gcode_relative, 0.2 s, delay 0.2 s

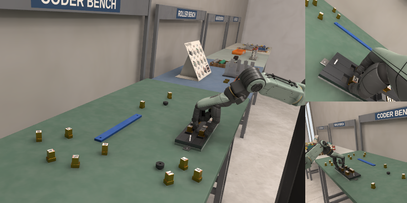R 525 -214 903, 4 -5 -100, 41 -91 7, 7, tips 20 38 149, 21 74 150, 8 54 75, -13 51 67. Base. Camera 1328 419 1323, -62 -72 -31, -78 62 9

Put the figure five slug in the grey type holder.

G91 G1 X-0.1 Y0.2 Z0.9 A0.0 B0.0 C0.0 S11.5
M100 (thumb) -0.1 -6.0 -0.9
M100 (index) -1.1 4.6 -0.8
M100 (ring) 0.0 0.0 1.1
